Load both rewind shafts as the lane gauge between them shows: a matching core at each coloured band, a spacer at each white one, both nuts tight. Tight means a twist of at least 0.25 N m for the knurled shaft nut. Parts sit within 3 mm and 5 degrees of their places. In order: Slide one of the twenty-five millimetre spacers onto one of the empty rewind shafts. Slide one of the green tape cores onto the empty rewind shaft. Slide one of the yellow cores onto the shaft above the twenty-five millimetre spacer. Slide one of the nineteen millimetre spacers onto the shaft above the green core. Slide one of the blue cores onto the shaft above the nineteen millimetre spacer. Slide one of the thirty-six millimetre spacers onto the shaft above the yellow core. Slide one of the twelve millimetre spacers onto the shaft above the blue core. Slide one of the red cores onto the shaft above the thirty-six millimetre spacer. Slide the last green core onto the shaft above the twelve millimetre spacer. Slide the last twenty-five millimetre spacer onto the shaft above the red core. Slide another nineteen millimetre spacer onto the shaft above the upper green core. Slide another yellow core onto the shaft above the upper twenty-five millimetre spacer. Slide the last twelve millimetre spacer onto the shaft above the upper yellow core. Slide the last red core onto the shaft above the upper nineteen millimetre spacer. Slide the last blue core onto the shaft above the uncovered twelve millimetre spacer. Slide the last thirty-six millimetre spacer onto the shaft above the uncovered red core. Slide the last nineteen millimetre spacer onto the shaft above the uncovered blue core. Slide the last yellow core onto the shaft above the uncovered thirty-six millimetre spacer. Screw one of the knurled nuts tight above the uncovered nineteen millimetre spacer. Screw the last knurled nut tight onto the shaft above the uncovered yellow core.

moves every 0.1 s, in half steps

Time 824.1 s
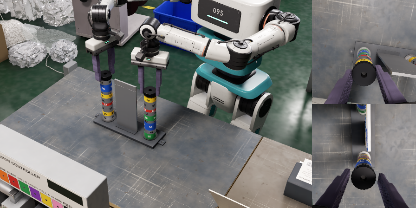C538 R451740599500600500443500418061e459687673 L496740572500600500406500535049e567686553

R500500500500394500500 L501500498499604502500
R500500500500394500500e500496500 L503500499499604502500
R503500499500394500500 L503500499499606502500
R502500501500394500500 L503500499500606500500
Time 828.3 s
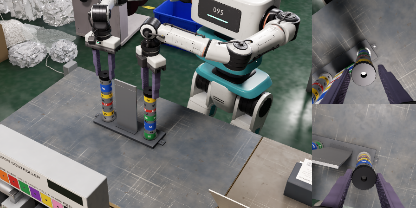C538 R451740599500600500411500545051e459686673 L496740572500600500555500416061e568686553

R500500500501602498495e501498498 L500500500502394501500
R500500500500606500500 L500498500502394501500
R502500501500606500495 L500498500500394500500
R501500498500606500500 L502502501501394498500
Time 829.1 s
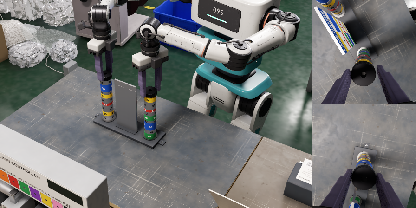C538 R451740600500600500557500582051e459686673 L496740572500600500573500568056e567686553

R501500498500606500500 L501500498500432500495
R501500498498606499500e500498500 L500500500
R502500496498606499500 L500500500500534500495e503498499
R502500496500606500500 L500500500500584500500
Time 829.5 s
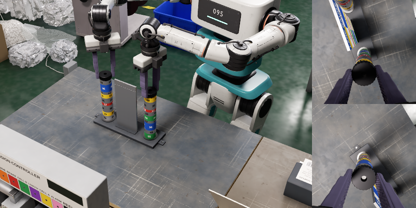C538 R451740600500600500599500515051e459686673 L496740572500600500573500568049e567687553

R500500496500606500500 L502498501500604500495
R499500497498606499500 L502498501500606500500
R499500497498606499500 L502498501500608500500e504494497
R499500497498606499500 L502498501500608500500
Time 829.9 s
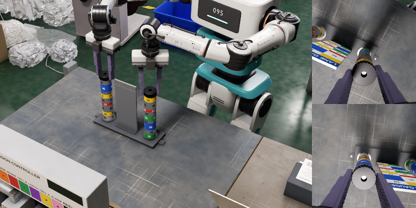C538 R451740600500600501579500438051e459686673 L496740572500600500600500494049e567686553

R499500497498606499500 L502498501500608500500
R499500497498606499500 L502498501500606500500
R499500497499606502500e500496500 L502498501500606500500
R499500497499606502500 L502498501500608500500
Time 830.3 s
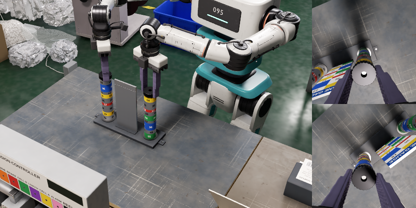C538 R451740599500600500519500402051e459687673 L496740572500600500572500431049e568686553

R498500499498606499500 L502498501500608500500
R498500499498606499500 L502498501500606500500e503494499
R498500499500606500500e499498502 L502498501498606499500e504492500
R498500499500606500500 L502500501498608499500
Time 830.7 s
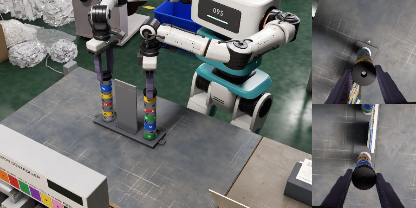C538 R451740599500600500434500425051e459687673 L496740572500600500489500401049e568685553

R498500499500606500500 L502500501498608499500
R498500499500598500510 L502500501498606499500
R500500500500566500500 L502500501497606501500e504494497
L502500501499608502500
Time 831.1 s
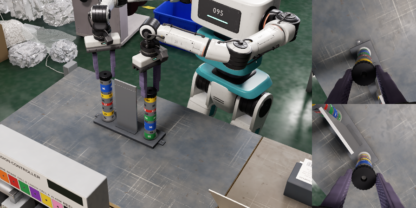C538 R451740599500600500403500475051e459688673 L496740572500600500420500440049e567685553

R500500500500468500500 L502498501500608500500
R500500500500418500500e500494500 L502498501499606502500e501502498
R500500500500398500500 L502498501499606502500
R500500500499394502500 L500498500499606502500
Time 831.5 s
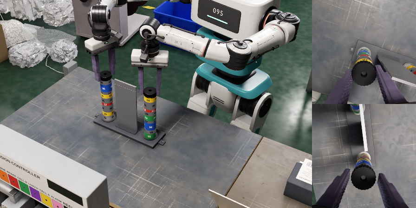C538 R451740599500600500434500425061e459687673 L496740572500600500402500517049e567686553

R500500500499394502500 L500498500499608502500e504494497
R500500500500394500500 L500498500499606502500
R500500500500394500500 L500498500500606500500
R502500501500394500500e500492500 L500498500500606500500
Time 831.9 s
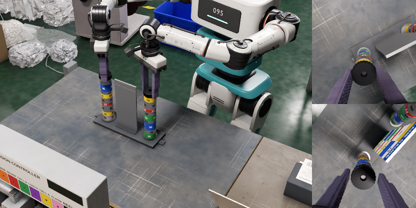C538 R451741599500600499510499401061e459688673 L496740572500600500446500584049e567685553

R502498501502394501500 L500498500500606500500
R500498500502402501500 L500498500500598500500
R500500500500440500500 L500498500500560500500
L500498500500520500500
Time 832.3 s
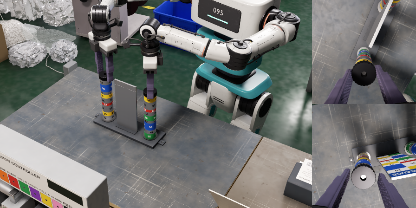C538 R451740599500600500563500422061e459687673 L496740572500600500500500600049e567686553

hold
R500500500500500500500
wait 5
L500496500
hold
hold
R500500500500454500500 L500496500500506500512
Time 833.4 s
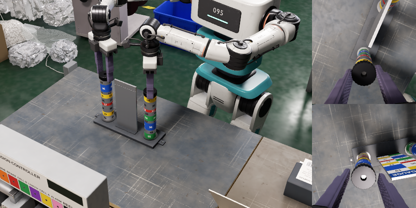C538 R451740599500600500567500425061e459687673 L496740572500600500501500600049e567686553

R500500500500410500500
R499500502500396500500e498496499 L500496500500464500500e502492501
R502500501499394502500 L502496501500418500500
R500500500499394502500 L502502501500398500500
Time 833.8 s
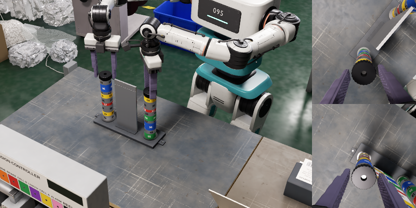C538 R451740599500600500600500496061e459687673 L496740572500600500463500593061e568685553

R500500500500396500500 L500502500500394500500
R500500500500396500500e500496500 L500502500500394500500e500496500
R500500500500394500500 L500500500500394500500
R500500500500394500500 L500500500500394500500
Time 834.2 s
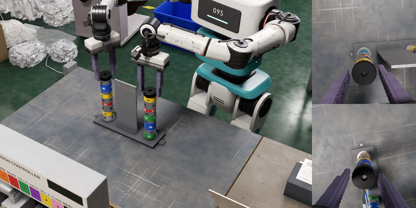C538 R451740599500600500572500570061e459687673 L496740572500600500407500536061e568685553

R500500500500394500500 L500500500500396500500
R500500500499394502500e499494502 L500500500500396500500e503498499
R500500500499394502500 L502500501502394501500
R500500500500396500500 L502500501502394501500
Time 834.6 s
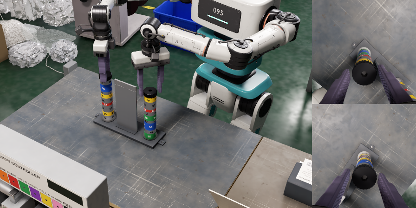C538 R451740599500600500499500600061e459686673 L496740572499600500410499457061e568685553

R500500500500396500500 L500502500500394500500
R498500499500394500500 L500500500501394498500e499496502
R499500502500394500495e500494500 L500500500501396498500
R500500500500394500500 L500500500500396500500
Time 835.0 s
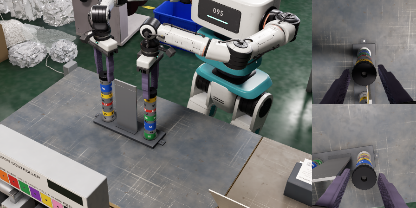C538 R451740599500600500426500568061e459686673 L496740572500600500469500405061e568685553

R500500500499400502500 L500500500500394500500
R500500500500434500500 L500500500500394500500
R500500500500476500495 L500500500500394500500e503498499
R500500500500534500500 L500500500500394500500
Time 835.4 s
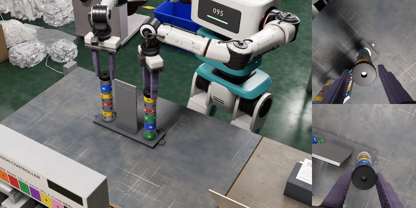C538 R451740599500600500406500534051e459687673 L496740572500600500539500408061e568686553

R500500500500582500495e500496500 L500498500502394501500
R500500500500602500500 L500500500502396501500
R500500500498606499500 L500502500500396500500
R500500500498606499500 L500500500500394500500e500496500
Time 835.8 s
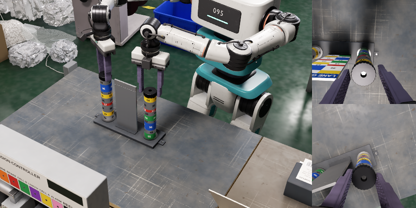C538 R451740599500600500451500587050e459687673 L496740572500600500593500464061e567686553

R501500498500606500495 L500498500500394500500
R501500498500606500500 L500500500500394500500
R501500498500606500500e501496503 L500502500502394501495
R501500498500606500500 L500500500502394501500e504500497
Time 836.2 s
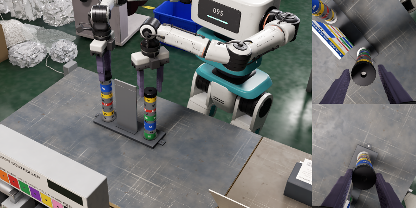C538 R451740599500600500539500592050e459686673 L496740572500600500585500553061e567687553

R501500498500606500500 L501498498500402500500
R501500498498606499500 L498500499500434500500
R501500498498606499500 L500502500500476500495
R501500498500604500500 L500500500500534500500
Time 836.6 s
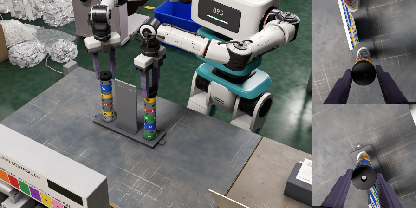C538 R451740600500600500594500535050e459687673 L496740572500600500561500579051e567686553

R501500498500604500500 L500500500500582500495
R499500497498606499500e500498500 L499500502500602500500
R499500497498606499504 L501500503500606500495e500494500
R499500497498606499500 L501500503500606500500
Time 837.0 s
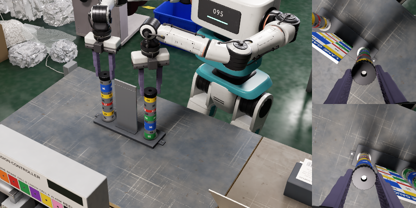C538 R451741600500600500590500456050e459687673 L496740572500600500599500514051e567686553

R499500497500606500500 L501500503500606500500
R499500497500606500500 L501500503500606500500
R499500497499606502500e499498502 L501500503500608500500e500498500
R499500497499606502500 L503500504500608500500
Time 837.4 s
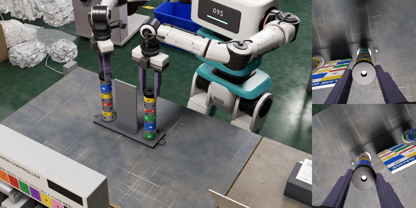C538 R451741599500600500529500404050e459687673 L496740572499600500578500437051e568686553

R499500497500606500500 L504500502500606500500
R498500499498606499500 L504500502501606498500e500494500
R498500499500606500500 L504500502499606497500
R498500499500606500500e500498500 L504500502498606499500e500498500
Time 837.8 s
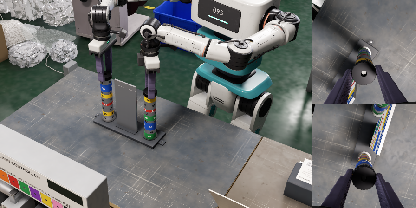C538 R451741599500600500460500409050e459687673 L495740572499600500518500402051e568685553

R498500499500606500500 L504500500498606499500
R498500499500606500500 L504500500498606499500
R498500499500600500512 L504500500498606499500
R500500500500568500500e500496500 L503500499498606499500e496494503
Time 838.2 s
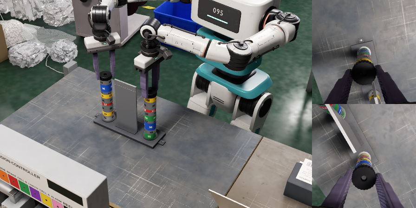C538 R451741599500600500404500471050e459688673 L496740572499600501433500426051e568686553

L503500499498606499500
R500500500500468500500 L503500499497604501500
R500500500500418500500 L503500499497604501500
R500500500500400500500 L503500499497606501500e504494497
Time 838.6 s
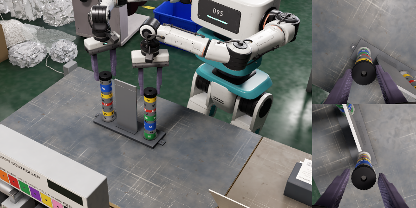C538 R451741599500600500420500440062e459688673 L496740572500600500400500497051e567686553

R500500500499398502500 L501500498499606502500
R500500500499398502500 L501500498500606500500
R500500500500396500500e500494500 L501500498500606500500
R500500500500396500500 L501500498500606500500
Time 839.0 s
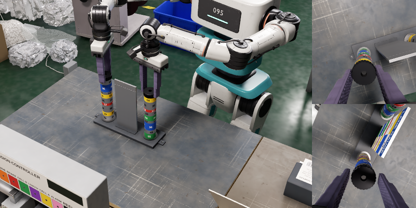C538 R451741599500600499487499401062e459687673 L496740572500600500430500571050e568685553

R500500500500398500500 L501500498500606500500
R500500500502398501500 L500500500500604500500
R501500498502404501500 L500500500500598500500e505494498
R500500500500442500500e500496500 L500500500500562500500
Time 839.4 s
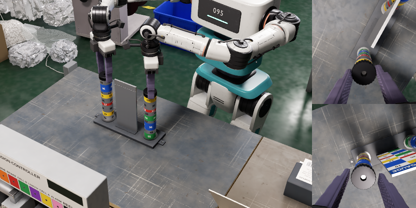C538 R451741599500600500555500417062e459688672 L496740572500600500496500600050e568685553

R499498502500482500500
R500498500
R503502499500500500500
R500502500
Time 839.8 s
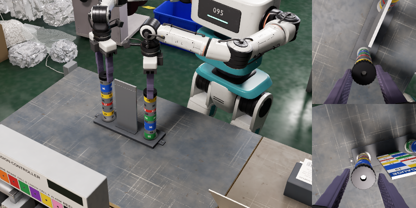C538 R451741599500600500558500419062e459687673 L496740572500600500500500600050e568684553

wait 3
L500502500
hold
hold
R500500500500456500500 L500502500500508500511
R500500500500412500500 L500502500500506500500
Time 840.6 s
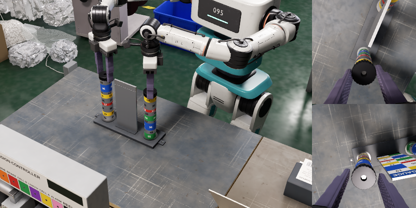C538 R451741599500600500562500421062e459687673 L496740572500600500501500600050e568684553

R500500500500398500500 L500502500500464500500
R500500500500398500500e500494500 L499502502500418500500
R500500500500398500500 L500500500500398500500
R500498500499398502500 L500500500500394500500
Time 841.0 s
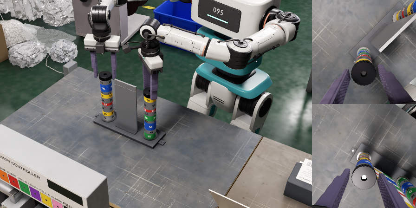C538 R451741599500600500600500497062e459687673 L496740572500600500454500589061e568685553

R500500500499398502500 L500500500500394500500
R500500500500398500500 L500500500500394500500
R500500500500396500500e500496500 L500500500500394500500e503496499
R501500498500396500500 L500500500500394500500
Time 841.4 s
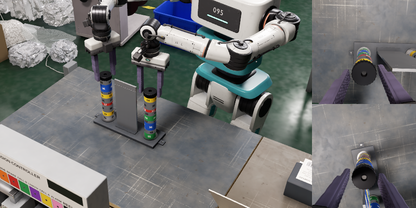C538 R451741599500600500572500569062e459687673 L496741572500600500404500527061e568685553

R500500500500398500500 L500498500500394500500
R500500500500398500500 L500500500500396500500
R500500500499398502500e499496502 L500500500500396500500
R500500500499398502500 L500500500500394500500
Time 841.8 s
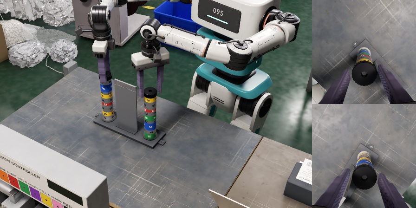C538 R451741599500600500511500599062e459687673 L496741572500600500409500458061e568686553

R499500502500398500500 L500500500500394500500
R500502500500398500495 L500502500500394500500e499498502
R500500500500398500500e500498500 L500500500500394500500
R500498500500404500500 L500498500502394501500
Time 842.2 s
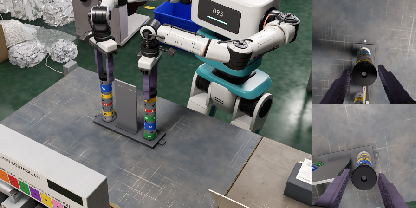C538 R451741599500600500430500571062e459687673 L496741572500600499479499402061e568685553

R500498500499434502500 L500498500502396501500
R500504500500476500495 L500502500503396499500
R498500499500532500500 L500500500500394500500
R500500500500580500495e500496500 L502500501500394500500
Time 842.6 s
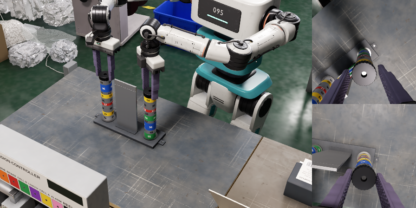C538 R451741599500600500418500558052e459687673 L496740572500600500556500417061e568686553

R502500501500600500500 L502500501500394500500
R500500500500604500500 L500500500500394500500
R501500498500604500500e500498500 L500500500502396501500e500498500
R501500498500604500495 L500500500502396501500
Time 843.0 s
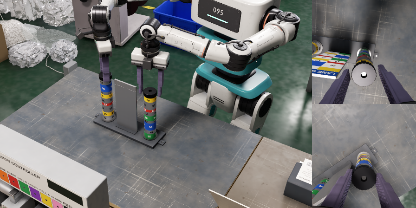C538 R451741599500600500483500599050e459687673 L496741572500600500599500484061e568686553

R501500498498604499500 L501500498500394500500
R501500498498602499500 L500500500500394500495
R501500498498602499500e500498500 L500500500500394500500e500498500
R501500498498604499500 L500500500502400501500
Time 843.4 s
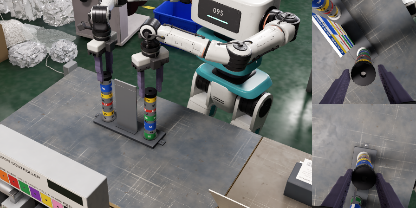C538 R451741600500600500558500581050e459687673 L496741572500600500579500561061e567687553

R501500498498604499500 L498500499502432501500
R501500498500604500500 L501500498500476500495
R501500498500604500500e500496500 L500500500500534500500
R500500496498602499500 L500500500500584500495
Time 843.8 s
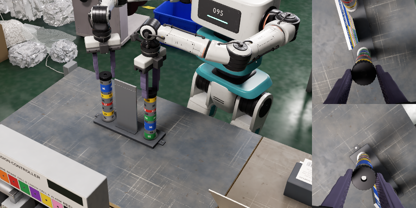C538 R451741600500600500599500515050e459687673 L496740572500600500567500575052e568687553

R500500496498602499500 L499500502500604500500
R499500497500604500500 L501500503500606500495
R499500497500604500500e501498503 L501500503500606500500
R499500497497604501500 L501500503500606500500
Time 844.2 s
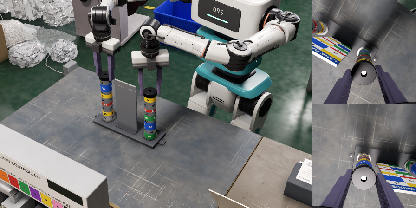C538 R451741600500600501580500440050e459687673 L496740572500600500600500504051e567687553

R499500497497604501500 L501500503500606500500e503494499
R499500497500602500500e501498498 L501500503500608500500
R499500497500602500500 L501500503500608500500
R499500497498602499504 L504500502500606500500
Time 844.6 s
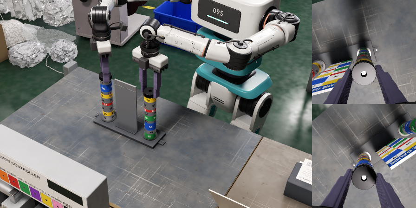C538 R451741599500600500524500403051e459687673 L496741572500600500578500438051e568686553

R501500498500594500504 L504500502500606500500
R501500498500580500500 L504500502500606500500
R501500498500568500504e499496502 L504500502500606500500e500496500
R501500498500562500504 L504500502498606499500
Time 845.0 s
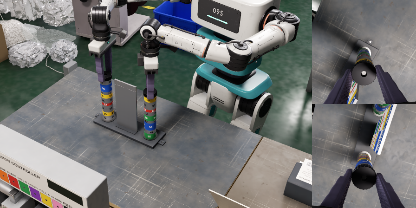C538 R451741599500600500455500411051e459687673 L496741572499600500498500400051e568686553

R501498498499554502500 L504500502498606499500
R501498498500542500500 L502500501498600499500
R500498500498524499504 L503500499498562499500
R498500499 L503500499498520499500
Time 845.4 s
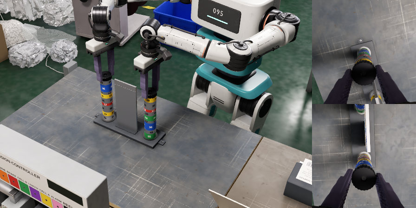C538 R451741599500600500431500427050e459688673 L496741572499600501437500423051e568686553

R497500501500506500500
hold
hold
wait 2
R498498499500504500511 L503500499498544499500e500492500
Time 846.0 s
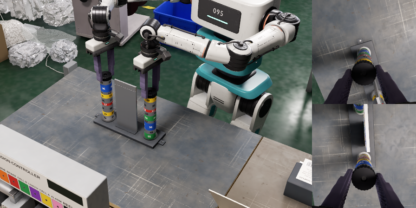C538 R451741599500600500431500428050e459688673 L496741572499600501432500427051e568687553

L503500499498590499500
R497496501 L503500499498604499500
L503500499497604501500
R489492508499502502500 L503500499499606502500e505496496
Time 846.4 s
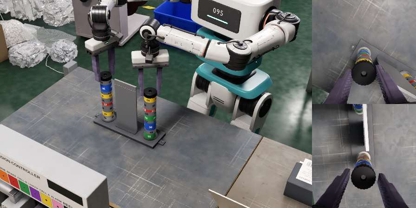C538 R450741599500600499430500428061e459687673 L496741572500600500400500497051e567686553

R482488518497496505539 L503500499500606500500
R468478531493488510500 L501500498500606500500
R457470539489482512500 L500500500499606502500
R454464541488480514500 L500500500499604502500e501496498
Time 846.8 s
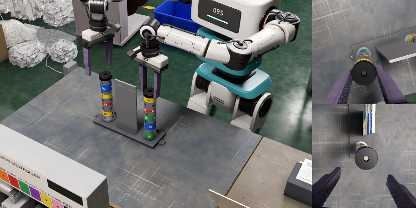C538 R444736605494600494437491423100e457686682 L496741572500600500423500564051e568686553

R457462539487478516500 L500500500500606500500
R462460539487478516500 L500500500500606500500
R465460536491482513500 L500500500500598500510
R475470527495488509500 L500500500500568500500
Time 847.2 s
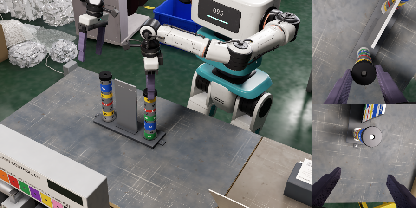C538 R434726615483597482453476415100e457685696 L496741572500600500497500600051e568686553

R485482517497494505500 L500500500500532500500
R493492510498498504500 L500500500500512500500
R498498504
hold
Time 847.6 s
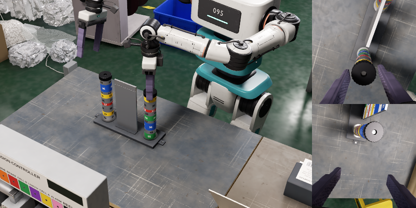C538 R433725617482596481455474415100e457685700 L496741572500600500506500600061e568686553

hold
hold
hold
L500500500500456500500e500492500
Re501492503 L500500500500412500500
